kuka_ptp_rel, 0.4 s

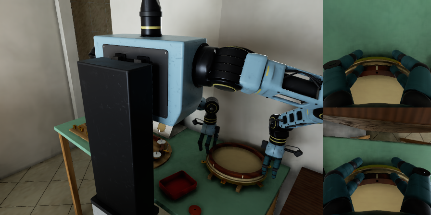R joints 62 66 -101 95 -108 55 37, 403 -358 59, 0 -1 -100, -100 2 0, 56, tips 19 -36 131, 19 36 131, -19 36 131, -19 -36 131. L joints 45 -2 -78 66 -136 82 65, 409 -65 61, 0 0 -100, 100 -2 0, 56, tips 19 36 131, 19 -36 131, -19 -37 131, -19 36 131. Torso joints 863. Base. Camera -471 -414 651, 75 54 -38, 58 -81 0

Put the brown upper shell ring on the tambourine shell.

R: PTP_REL {A1 3.12, A2 3.89, A3 1.78, A4 7.99, A5 -0.23, A6 5.52, A7 2.80}
R: SET_middle({middle_x 0.0, middle_y 1.2, middle_z 0.1})
L: PTP_REL {A1 1.46, A2 4.77, A3 1.53, A4 10.87, A5 1.62, A6 6.21, A7 3.01}
